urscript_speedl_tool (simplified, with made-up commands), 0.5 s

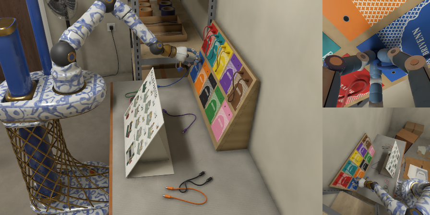R 197 791 1588, 89 38 24, -38 36 85, 6, tips 0 -10 145, 10 5 146, -10 5 146. Base. Camera 963, 0 57 82, 100 1 0

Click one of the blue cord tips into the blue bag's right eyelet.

speedl(in_tool([0.000, -0.001, 0.009, 0.00, 0.00, 0.00]), a=5)
rq_move(255)
set_thumb([0.000, 0.000, 0.000])
set_index([0.000, 0.000, 0.000])
set_middle([0.000, 0.000, 0.000])
set_base([0.000, 0.000, 0.000])
